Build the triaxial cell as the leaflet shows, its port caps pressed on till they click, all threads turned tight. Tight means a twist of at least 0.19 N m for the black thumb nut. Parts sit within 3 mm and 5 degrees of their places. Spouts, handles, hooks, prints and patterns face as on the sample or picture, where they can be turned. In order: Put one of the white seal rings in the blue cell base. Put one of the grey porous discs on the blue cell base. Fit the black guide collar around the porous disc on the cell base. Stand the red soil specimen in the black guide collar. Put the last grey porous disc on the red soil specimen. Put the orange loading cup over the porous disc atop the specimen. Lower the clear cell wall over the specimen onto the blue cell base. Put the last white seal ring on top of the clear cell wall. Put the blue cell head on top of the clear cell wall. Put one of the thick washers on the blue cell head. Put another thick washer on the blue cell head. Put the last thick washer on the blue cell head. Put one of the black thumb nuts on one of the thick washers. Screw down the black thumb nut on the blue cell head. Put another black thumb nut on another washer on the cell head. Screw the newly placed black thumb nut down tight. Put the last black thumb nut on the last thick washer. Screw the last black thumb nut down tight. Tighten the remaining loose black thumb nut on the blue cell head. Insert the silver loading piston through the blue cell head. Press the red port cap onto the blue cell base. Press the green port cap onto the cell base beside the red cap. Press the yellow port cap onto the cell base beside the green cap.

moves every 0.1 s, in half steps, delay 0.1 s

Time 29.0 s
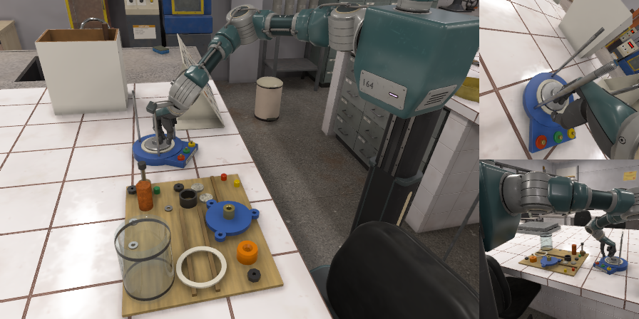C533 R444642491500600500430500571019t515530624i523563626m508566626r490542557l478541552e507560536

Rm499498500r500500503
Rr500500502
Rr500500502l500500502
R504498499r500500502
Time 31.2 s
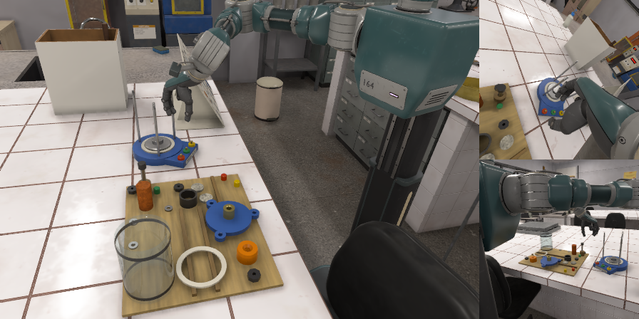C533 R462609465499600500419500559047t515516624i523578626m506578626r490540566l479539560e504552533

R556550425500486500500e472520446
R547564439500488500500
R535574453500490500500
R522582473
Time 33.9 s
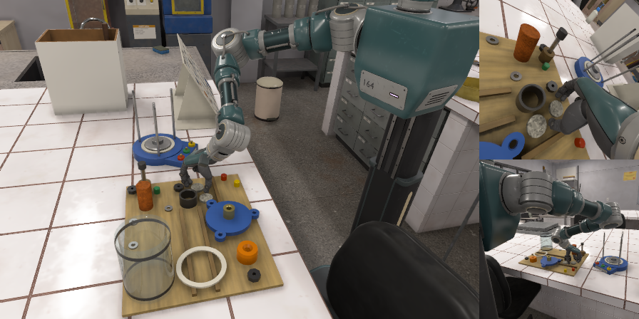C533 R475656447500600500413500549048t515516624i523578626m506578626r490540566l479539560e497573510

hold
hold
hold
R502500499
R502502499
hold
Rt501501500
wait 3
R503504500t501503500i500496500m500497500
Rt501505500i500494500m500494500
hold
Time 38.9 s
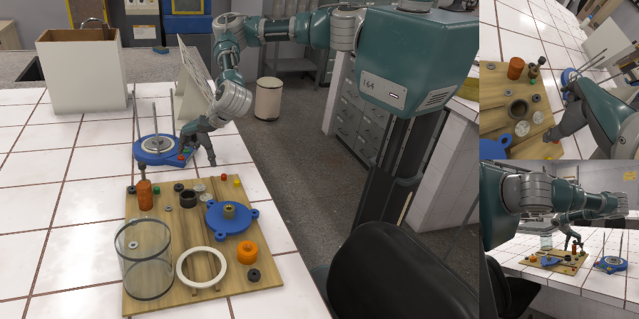C533 R474631448500600500413500549070t515488623i515602625m506543575r490540566l479539560e496562516

Ri500503499
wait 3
R504510499t500507502i500498501
R506522498t500513501i500492501
R506526498t500515500i500488501
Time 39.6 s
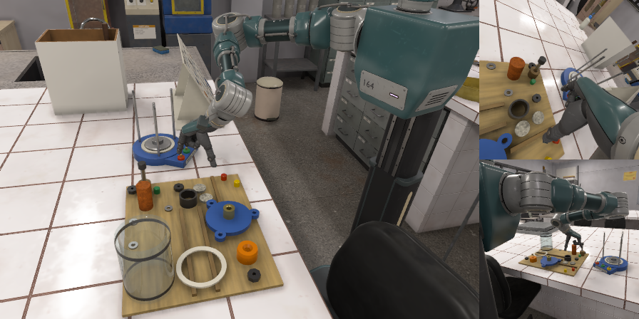C533 R474631448500600500413500549070t515489623i515604624m506543574r490540566l479539560e496563516

R506526498t500512497i500488498
R505526496t500509492i500488491
R505526496t500512484i500487484
R506526498t500510486i501489485
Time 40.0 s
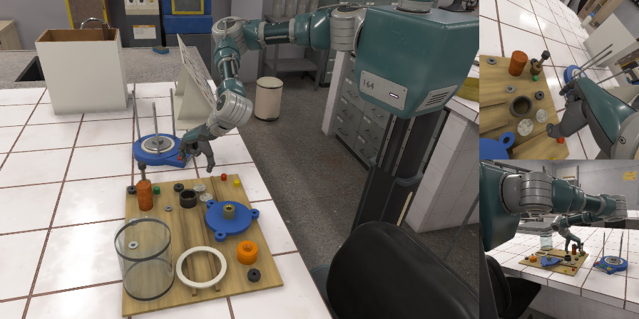C533 R475637447500600500413500549044t515506621i515587623m506543574r490540566l479539560e496566515

R506526498t500504491i501497492
R506526498t500500499i500501500
R506524498t500503500i500499501m500500498r500500499l500500499
R505524496t500502499i500498499m501500500r500500501l501500500
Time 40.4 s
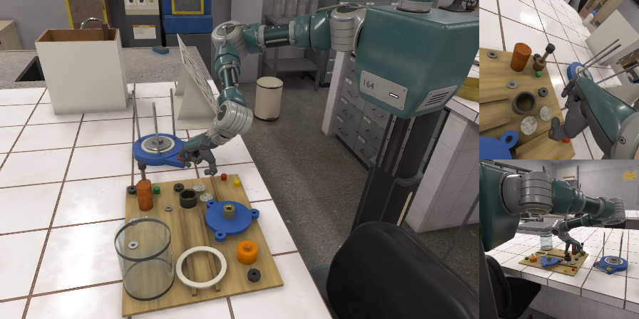C533 R476644447500600500413500549031t516515608i516579609m506543574r490540566l479539560e496569513

R505526496t500502499i500498499m500500499r499500500e500508493
R506526498t500501499i500498499m500500497r500501498l500500498e500506493
R504524499t500501500r500500497l500500497
R504522499m500500497r500500497
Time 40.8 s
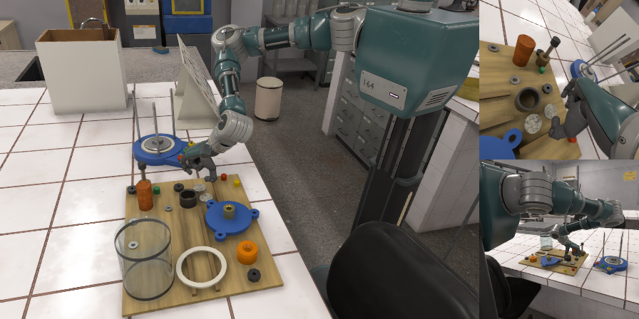C533 R476649446500600500413500549028t516517608i516577609m506544573r490540565l479539559e496571511

R506518498t500499499i500501499m500500503r500500502l500500502
R503510498r500500502l500500502
R502502499
Rr500500501l500500501
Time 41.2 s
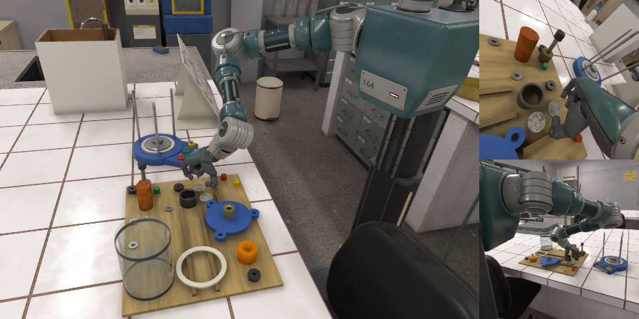C533 R476653446500600500413500549028t516517607i516576608m506543573r490540565l479539559e497573510

hold
hold
R501510502
R500522503
R500524503
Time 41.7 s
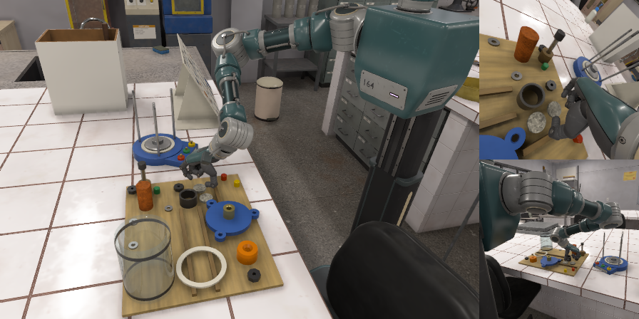C533 R476654446500600500413500549028t516517607i516577608m506544574r490540566l478539560e497573510

R498520501
R498512501
R497508502
R495506504
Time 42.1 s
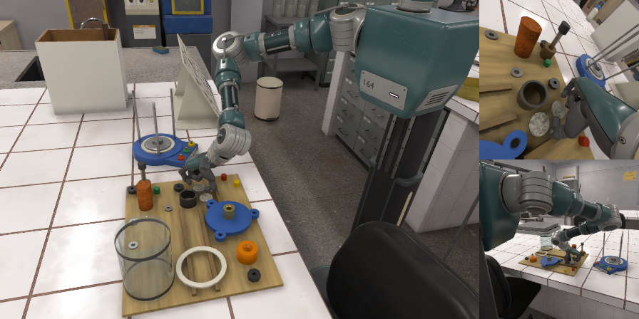C533 R475659447500600500413500549028t516517607i516577608m506544574r490540566l478539560e497575510

R495504504
hold
hold
hold
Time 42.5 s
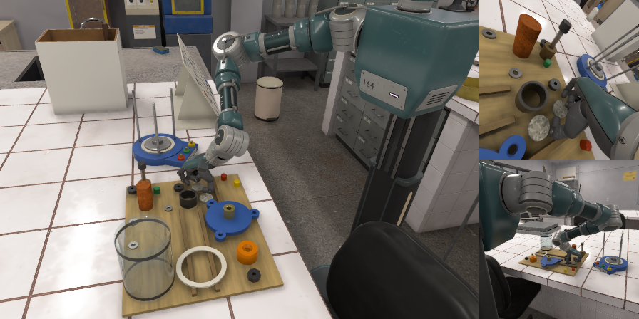C533 R474660448500600500413500549028t516517607i516577608m506544574r490540566l478539560e497576510

R503500500
hold
R503502500
hold
Rt501505500i501495500
R503502500
hold
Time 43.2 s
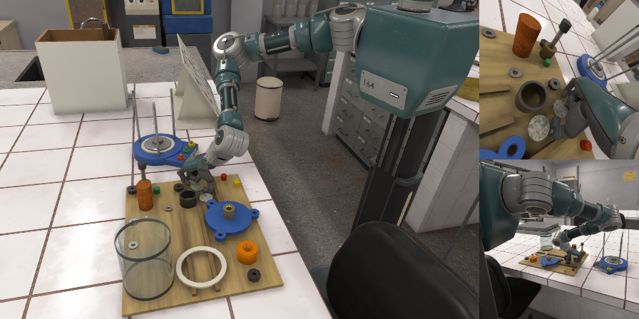C533 R474660448500600500413500549027t516518607i516576607m506544574r490540566l478539560e498576510

Rt500503500i500495500
hold
Rt500498500i499500500
Rt500500499i500499500m500500499r500500499l501500499
Rt500503499i501497499m500500497r500500497l501500497
hold
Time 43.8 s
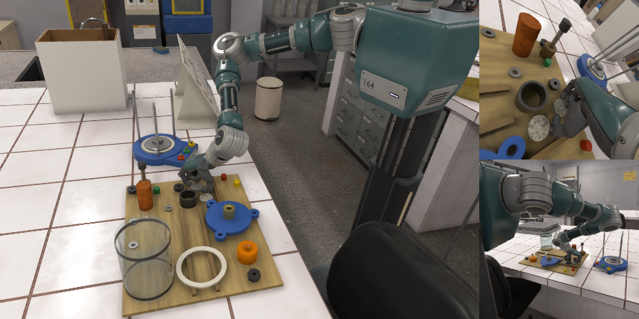C533 R474660448500600500413500549021t517521606i517571607m506544574r490540565l479539559e498576510

Rt500505499i500495499m500500497r500500497l501500497
Ri500495499m500500497r500500497l501500498
Rt500504499m500500497l501500498
Rm500500497r500500497l500500498
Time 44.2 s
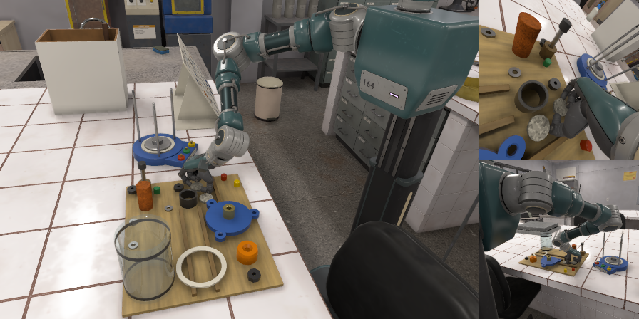C533 R474660448500600500413500549020t517522606i517570607m506544569r490540561l479539556e498576510

R502486499
R502466499m500500497r500501497l500500498
R502436499
R503408498m500500497l500501498
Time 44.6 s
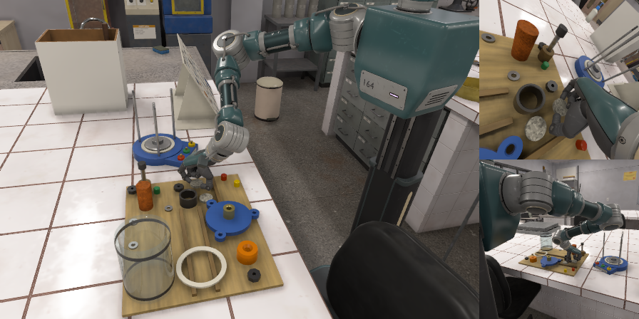C533 R474656448500600500413500549020t517523606i517570608m506544566r491540558l479539553e497575511

R501392502e495450524
R498390507499502498500i501494498m500501498r499501499e497446522
R487394520499504498500e504450532
R474402535500506500500l500501499e511452544
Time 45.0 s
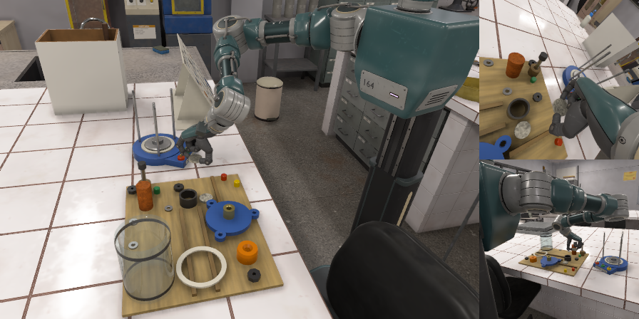C533 R473633449500600499413500550020t517523606i517570608m506544563r490541557l479540552e497565516

R463418553502508499500r500501499
R452436566502510499500
R445448577500512500500
R442454579500514500500
